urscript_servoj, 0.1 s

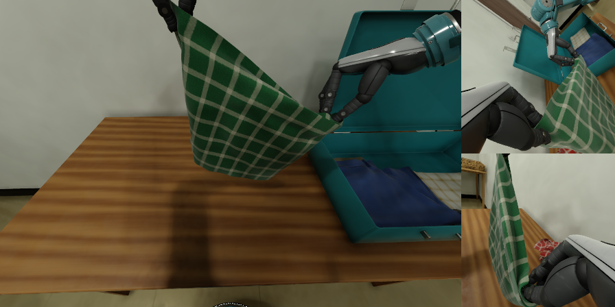R joints 99 59 -51 110 108 -81 26, 473 -187 306, -24 32 -92, 80 59 0, 0, tips 15 35 125, 21 50 125, 4 49 125. L joints 127 29 -57 92 97 -91 4, 495 73 447, 24 3 -97, -44 90 -8, 0, tips 13 -39 125, 21 -50 125, 4 -49 125. Torso joints 184. Base. Head 0 46. Camera 204 0 478, 70 0 -72, 0 -100 0
servoj([1.7218, 1.0336, -0.8865, 1.9192, 1.8867, -1.4160, 0.4557]) # right
rq_move(255) # right
set_thumb([0.015, 0.035, 0.125]) # right
set_index([0.021, 0.050, 0.125]) # right
set_middle([0.004, 0.049, 0.125]) # right
servoj([2.2167, 0.5026, -1.0005, 1.6101, 1.7006, -1.5892, 0.0718]) # left
rq_move(255) # left
set_thumb([0.013, -0.039, 0.125]) # left
set_index([0.021, -0.050, 0.125]) # left
set_middle([0.004, -0.049, 0.125]) # left
set_torso([0.184])
set_base([0.000, 0.000, 0.0000])
set_head([0.0003, 0.7970])

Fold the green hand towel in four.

servoj([1.6769, 1.0383, -0.8897, 1.9550, 1.8883, -1.3624, 0.4828]) # right
set_thumb([0.016, 0.047, 0.121]) # right
set_index([0.020, 0.043, 0.123]) # right
set_middle([0.004, 0.046, 0.123]) # right
servoj([2.2390, 0.4930, -0.9789, 1.5946, 1.6914, -1.5924, -0.0521]) # left
rq_move(254) # left
set_thumb([0.016, -0.052, 0.121]) # left
set_index([0.021, -0.042, 0.122]) # left
set_middle([0.005, -0.045, 0.123]) # left
set_head([0.0003, 0.7957])
